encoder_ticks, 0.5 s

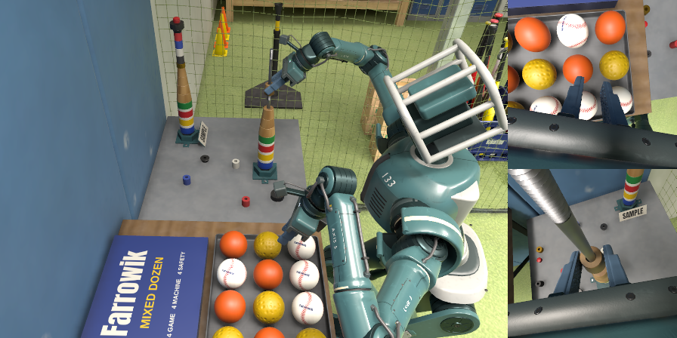R joints 125 66 -89 115 -93 81 43, 483 -276 358, 70 9 -71, 13 -99 0, 31. L joints 110 69 -66 132 104 -103 58, 345 249 294, 42 -6 -91, -13 -99 0, 24. Torso joints 199. Base. Camera 305 870 1030, 14 -74 -66, -98 -21 2
3472,2804,1039,3353,989,2972,2533,31,3302,2834,1302,3554,3234,875,2711,24,199,0,0,2048

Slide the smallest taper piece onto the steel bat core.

3414,2852,1003,3429,922,2903,2573,51,3302,2833,1302,3553,3234,874,2711,24,199,0,0,2048
